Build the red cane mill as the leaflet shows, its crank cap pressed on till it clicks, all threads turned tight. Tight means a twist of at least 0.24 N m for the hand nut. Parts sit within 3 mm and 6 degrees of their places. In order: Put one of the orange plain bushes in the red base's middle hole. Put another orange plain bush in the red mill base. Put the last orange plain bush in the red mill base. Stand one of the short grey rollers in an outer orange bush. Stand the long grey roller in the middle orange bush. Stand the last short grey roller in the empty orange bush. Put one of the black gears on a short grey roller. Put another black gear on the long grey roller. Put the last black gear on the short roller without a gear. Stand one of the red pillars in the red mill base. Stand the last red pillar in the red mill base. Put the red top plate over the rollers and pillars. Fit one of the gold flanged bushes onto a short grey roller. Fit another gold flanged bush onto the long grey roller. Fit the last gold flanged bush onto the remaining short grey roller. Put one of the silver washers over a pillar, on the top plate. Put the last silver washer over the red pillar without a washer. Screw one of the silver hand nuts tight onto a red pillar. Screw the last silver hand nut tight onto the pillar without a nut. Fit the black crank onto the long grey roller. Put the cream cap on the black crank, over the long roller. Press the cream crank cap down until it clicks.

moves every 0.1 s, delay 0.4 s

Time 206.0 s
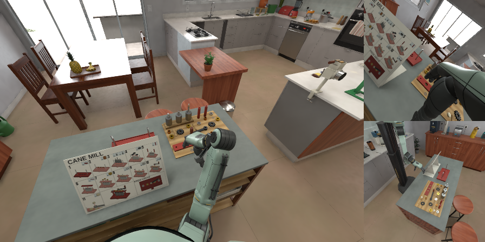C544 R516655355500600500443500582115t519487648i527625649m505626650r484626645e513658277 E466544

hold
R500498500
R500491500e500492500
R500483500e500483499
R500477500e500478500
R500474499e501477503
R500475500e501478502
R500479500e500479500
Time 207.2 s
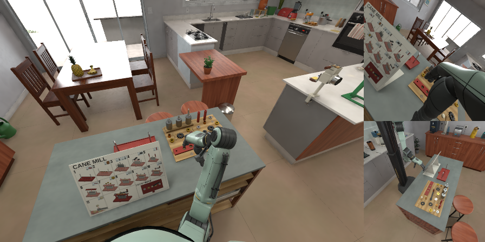C544 R516654355500600500443500582115t519487648i527625649m505626650r484626645e513657278 E466544

R500492500e498489496
hold
hold
hold
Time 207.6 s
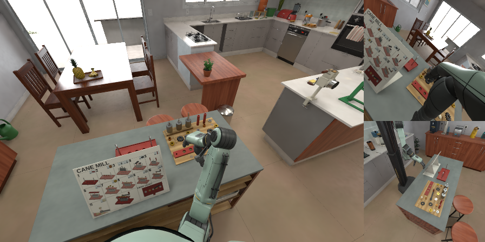C544 R516654355500600500443500582115t519487648i527625649m505626650r484626645e513658278 E466544

hold
hold
B500500499
B500500495
B500500491
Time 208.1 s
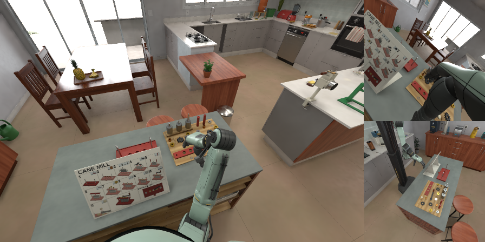C544 R516655355500600500443500582115t519487648i527625649m505626650r484626645e513658277 E466544

R500500500 B500500486
B500500482
B500500478
B500500474
B500500470
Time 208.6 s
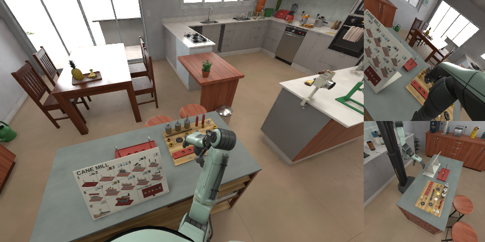C544 R516655355500600500443500582115t519487648i527625649m505626650r484626645e513658277 E466544

R501500500 B500500467
B500500463
B500500459
B500500456
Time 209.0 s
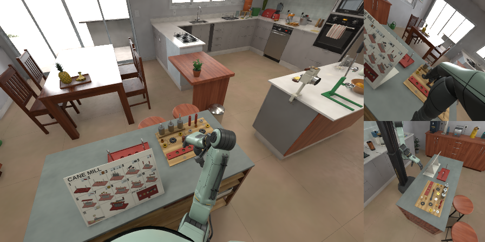C544 R516655355500600500443500582115t519487648i527625649m505626650r484626645e514658277 E466544

B500500453
B500500450
B500500447
B500500444
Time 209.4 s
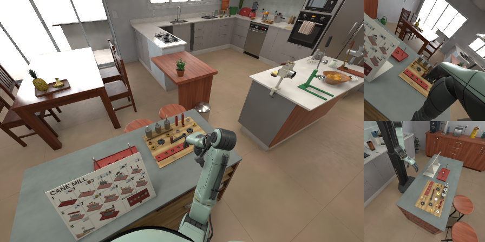C544 R516655355500600500443500582115t519487648i527625649m505626650r484626645e514658277 E466544

B500500441
B500500439
B500500438
B500500436
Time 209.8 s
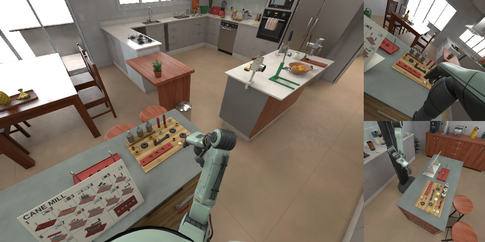C544 R516655355500600500443500582115t519487648i527625649m505626650r484626645e514658277 E466544

B500500434
R501500499 B500500433
B500500432
B500500431
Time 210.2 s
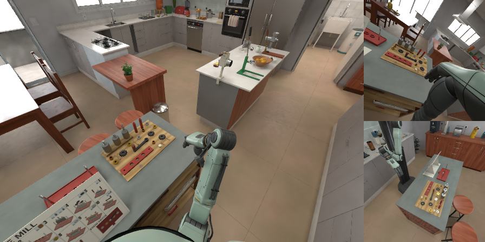C544 R516655355500600500443500582115t519487648i527625649m505626650r484626645e514658277 E466544

B500500430
B500500430
B500500430
B500500431
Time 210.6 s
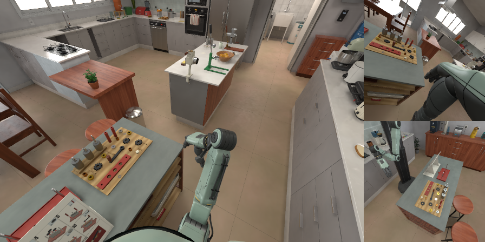C544 R517655355500600500443500582115t519487648i527625649m505626650r484626645e513658277 E466544

B500500431
B500500431
B500500432
B500500434
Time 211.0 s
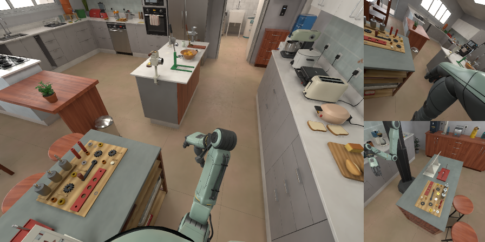C544 R517655355500600500443500582115t519487648i527625649m505626650r484626645e515658277 E466544

B500500436
B500500437
B500500439
B500500441
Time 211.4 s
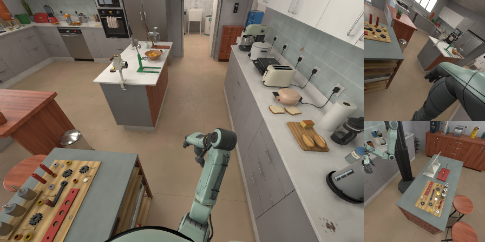C544 R517655355500600500443500582115t519487648i527625649m505626650r484626645e514658277 E466544

B500500444
B500500446
R499499500 B500500449
B500500453
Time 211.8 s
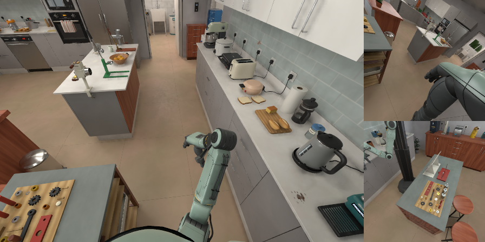C544 R517655355500600500443500582115t519487648i527625649m505626650r484626645e514658277 E466544

B500500456
B500500459
B500500462
B500500465
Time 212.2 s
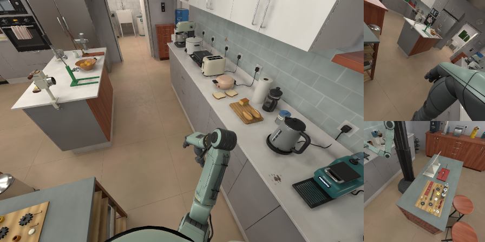C544 R516655355500600500443500582115t519487648i527625649m505626650r484626645e514658277 E466544

B500500469
R499500500 B500500474
B500500478
B500500482
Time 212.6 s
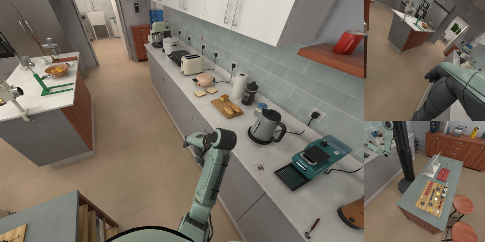C544 R516655355500600500443500582115t519487648i527625649m505626650r484626645e514658277 E466544

R499500500 B500500486
B500500490
B500500494
B502500498
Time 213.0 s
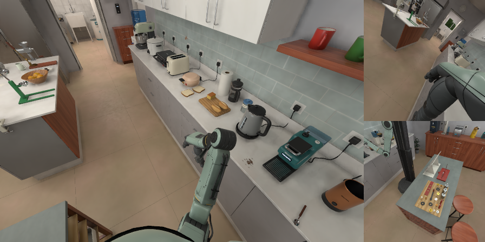C544 R516655355500600500443500582115t519487648i527625649m505626650r484626645e513658277 E466544

B510500500
B523500500
B536500500
B544500500
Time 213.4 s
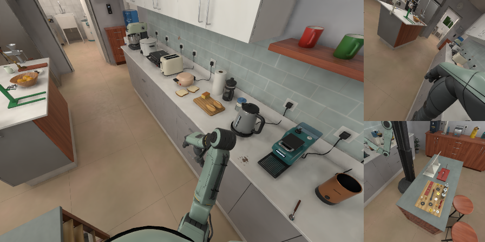C544 R516655355500600500443500582115t519487648i527625649m505626650r484626645e513658277 E466544

B547500500
B545500500
B536500500
B523500500
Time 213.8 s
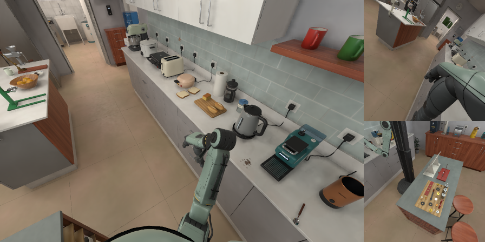C544 R516655356500600500443500582115t519487648i527625649m505626650r484626645e511658280 E466544

B510500501
B502500503
B500500507
B501500513
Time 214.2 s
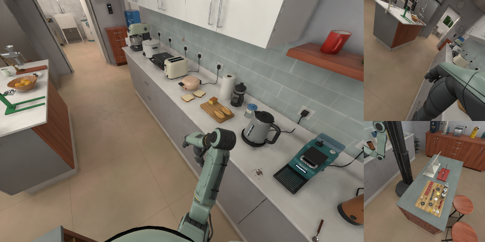C544 R516656355500600499443501582115t519487648i527625649m505626650r484626645e513658276 E466544

B502500519
B503500523
B503500528
R500500499 B504500533
